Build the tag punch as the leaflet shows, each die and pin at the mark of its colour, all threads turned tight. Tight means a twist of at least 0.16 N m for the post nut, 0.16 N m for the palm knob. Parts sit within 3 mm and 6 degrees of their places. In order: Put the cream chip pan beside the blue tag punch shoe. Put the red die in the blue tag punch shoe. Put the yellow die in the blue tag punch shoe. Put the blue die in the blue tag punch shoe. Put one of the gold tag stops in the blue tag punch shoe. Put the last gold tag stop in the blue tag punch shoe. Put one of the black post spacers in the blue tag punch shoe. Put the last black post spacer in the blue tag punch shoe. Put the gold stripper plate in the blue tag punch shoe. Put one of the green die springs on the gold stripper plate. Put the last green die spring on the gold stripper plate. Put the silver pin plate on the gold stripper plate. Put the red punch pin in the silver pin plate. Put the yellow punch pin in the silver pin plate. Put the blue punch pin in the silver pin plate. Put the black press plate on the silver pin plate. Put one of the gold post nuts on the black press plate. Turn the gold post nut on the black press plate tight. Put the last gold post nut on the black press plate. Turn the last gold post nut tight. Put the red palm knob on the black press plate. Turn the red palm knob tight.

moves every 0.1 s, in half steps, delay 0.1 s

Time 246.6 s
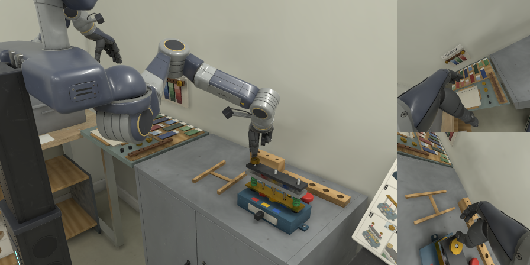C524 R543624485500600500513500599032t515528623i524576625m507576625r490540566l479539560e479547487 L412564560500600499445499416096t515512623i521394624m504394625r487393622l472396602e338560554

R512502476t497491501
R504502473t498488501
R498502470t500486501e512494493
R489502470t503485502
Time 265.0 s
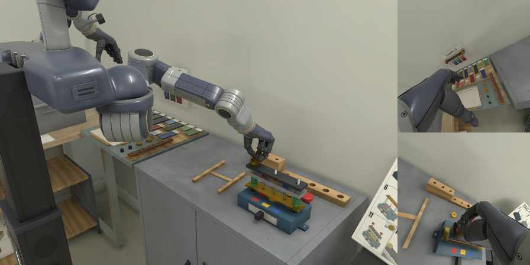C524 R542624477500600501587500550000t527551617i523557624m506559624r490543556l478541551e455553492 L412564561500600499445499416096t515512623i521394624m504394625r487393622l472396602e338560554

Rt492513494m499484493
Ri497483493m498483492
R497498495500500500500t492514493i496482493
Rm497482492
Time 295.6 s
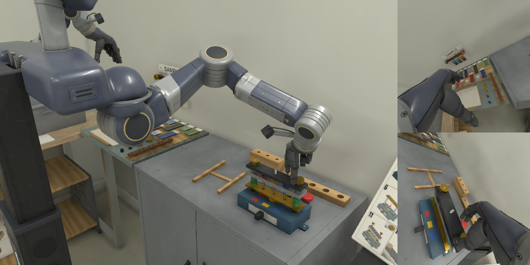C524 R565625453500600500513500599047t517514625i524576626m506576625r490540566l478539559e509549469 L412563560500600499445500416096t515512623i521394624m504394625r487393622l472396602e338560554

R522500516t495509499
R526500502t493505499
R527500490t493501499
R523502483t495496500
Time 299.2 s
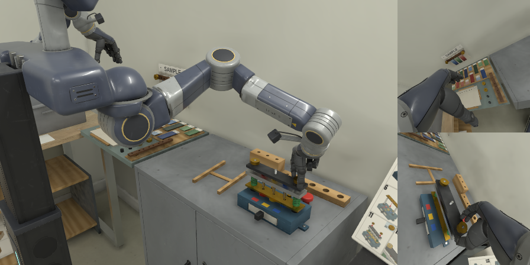C524 R567625446500600500513500599042t515518625i524575626m506576625r490540566l478539559e514550464 L412563560500600499445500416096t515512623i521394624m504394625r487393622l472396602e338560554

R501494497500496500500t500507499i500496499m500497499r500500499l501500500
R501496497499478498500t500502500i500499500m500498500r500501500
R499498498500462500500r500501500
R499500498500472500500i500501500r500500501
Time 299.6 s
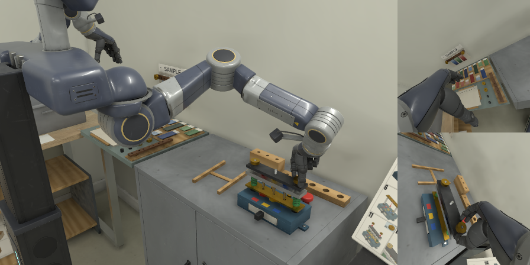C524 R568625446501600500505500600036t515522624i524572625m506574625r490540566l479539559e514550463 L412563560500600499445500416096t515512623i521394624m504394625r487393622l472396602e338560554

R498500496500490500500
hold
Rt500505500i500496500m500496500
Ri500495500m500495500
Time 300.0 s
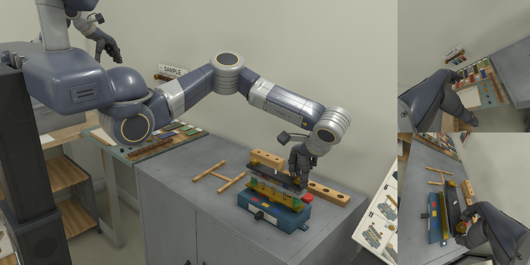C524 R568625446500600500492500600038t515520625i524573625m506574625r490540567l479539559e516552462 L412563560500600499445500416096t515512623i521394624m504394625r487393622l472396602e338560554

Rt500506500m500495500
Rt500505500i500495500m500495500
Rt500505500i500495500m500495500
Rt499500500i500495500m500495500
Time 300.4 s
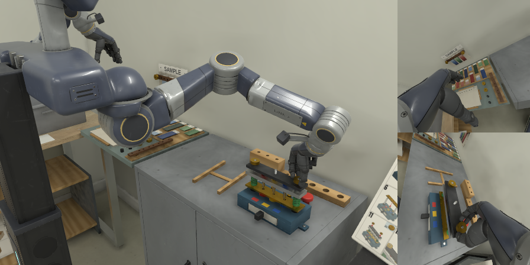C524 R568625446500600500493500600027t515526625i524568625m506568625r490540567l479539559e516552462 L412563560500600499445500416096t515512623i521394624m504394625r487393622l472396602e338560554

Rt500506499i500497500m500497499r500500499
Rt501520494i499492497m500492496r500500497l500500498
Rt503533487i498486495m499487493
Rt504535485i498484494m499484493r500500497l500500497
Rt504535485i497483494r500500497
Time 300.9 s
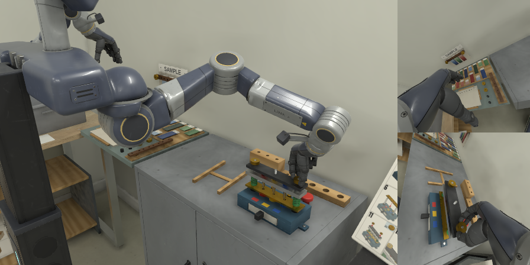C524 R568625446500600500493500600021t515529624i524565625m506565625r490540564l479539558e516552462 L412563560500600499445500416096t515512623i521394624m504394625r487393622l472396602e338560554

R500498500m500484493r500500497l501501498
Rt504533486r500500497l501501498
Rr500500497l501501498
hold
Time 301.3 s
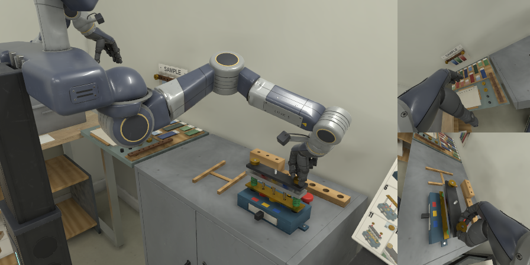C524 R568625446500600500493500600020t515530624i524564625m505565625r490540561l479540555e516552462 L412563560500600499445500416096t515512623i521394624m504394625r487393622l472396602e338560554

R500498500500504500500r500501497l500500498
R500498500500520500500e492488506
R500498500500536500500l500500498
R500498500500544500500
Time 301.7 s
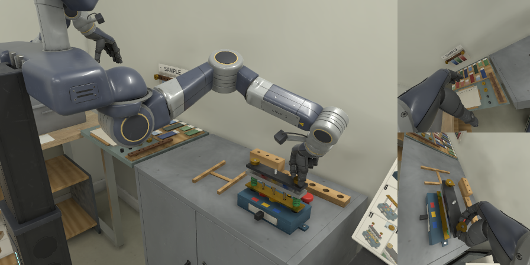C524 R568625446500600500499500600020t515530624i524564625m505565625r491541558l479541553e515551462 L412563560500600499445500416096t515512623i521394624m504394625r487393622l472396602e338560554

R500498500499542498500r499501499l500501499
R500498500499526498500
Re495490503
R500498500502502499500r500501499
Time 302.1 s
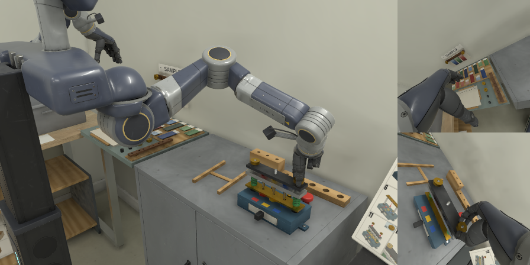C524 R567625446500600499527501596020t515530624i524564625m505565625r490542557l479541551e511549466 L412563560500600499445500416096t515512623i521394624m504394625r487393622l472396602e338560554

hold
hold
hold
R500498500500518500500
R500498500500538500500
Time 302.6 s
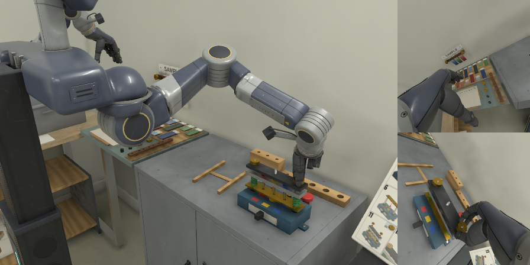C524 R567625446500600500528500596020t515530624i524564625m505565625r490542556l478542551e511548466 L412563560500600499445500416096t515512623i521394624m504394625r487393622l472396602e338560554

R500498500500546500500
R502498499500542500500e472488524
R502498499500526500500
hold
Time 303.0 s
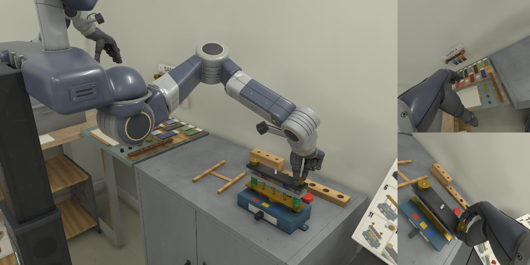C524 R567625446500600500555501583020t515530624i524564625m505564625r490542556l478542551e506546471 L412563560500600499445500416096t515512623i521394624m504394625r487393622l472396602e338560554

hold
R502498499499520498500
R500498500499538498500
R499498498500544500500e466490525
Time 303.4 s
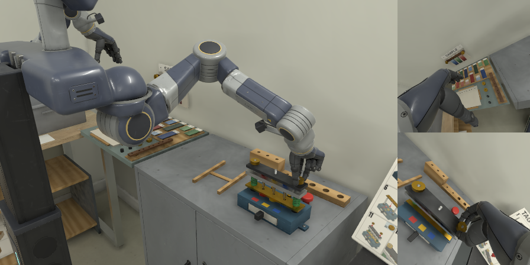C524 R568625446500600499563501577020t516530624i524564625m505564625r490542556l478542551e504546472 L412563560500600499445500416096t515512623i521394624m504394625r487393622l472396602e338560554

R501498497500542500500
R501498497500526500500
hold
R501498497499502498500
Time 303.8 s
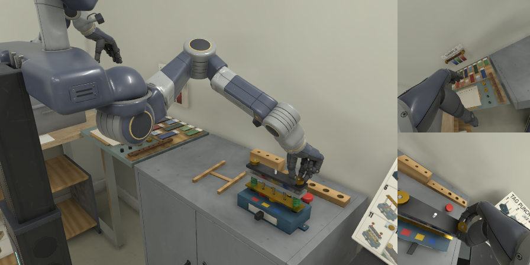C524 R567625446499600500582501558020t515530624i524564625m505564625r490542556l478542551e498545477 L412563560500600499445500416096t515512623i521394624m504394625r487393622l472396602e338560554

Rt503534485i497483494m501485494
hold
hold
R501498497500520500500
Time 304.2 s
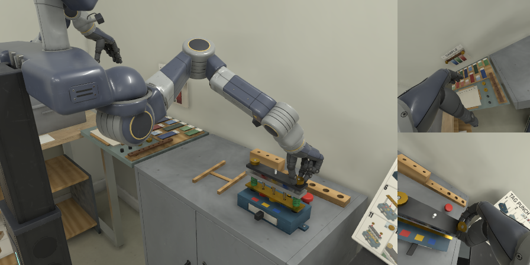C524 R568625446500600499583500556020t516530624i524564625m506565625r490542556l478542551e498545477 L412563560500600499445500416096t515512623i521394624m504394625r487393622l472396602e338560554

R499498498500538500500e469496519
R499498498500544500500
R501498497500542500500
R501498497500526500500
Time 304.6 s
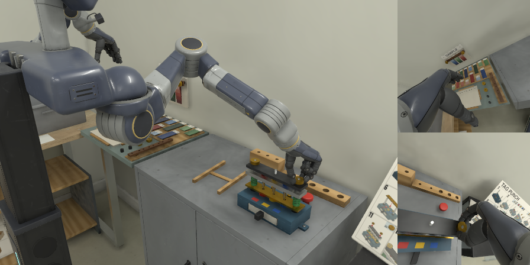C524 R568625446500600499595501532020t514530624i524564625m507565625r490542556l478542551e492544480 L412563560500600499445500416096t515512623i521394624m504394625r487393622l472396602e338560554

hold
hold
R501498497500520500500e485494506
R501498497500540500500
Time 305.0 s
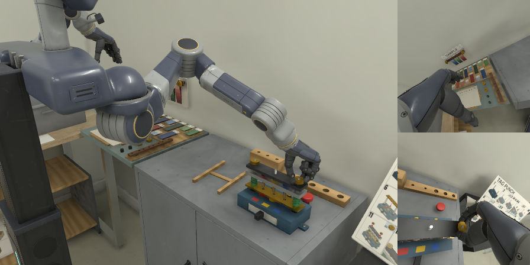C524 R568625446499600500597501522020t514529624i524564625m507565625r490542556l478542551e490545482 L412563560500600499445500416096t515512623i521394624m504394625r487393622l472396602e338560554

R501498497500544500500
R501498497500542500500e471502513
R501498497500526500500t506534485
hold
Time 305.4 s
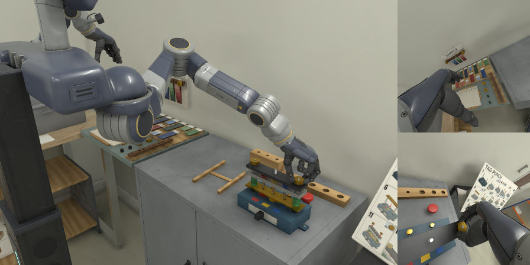C524 R568625446499600500600501491020t514530624i524564625m507565625r490542556l478542551e483545485 L412564560500600499445499416096t515512623i521394624m504394625r487393622l472396602e338560554

hold
Rt504527490i497487495m499488495
Rt501509498i499495499m500496499
Rt499499500i500501500m500501500
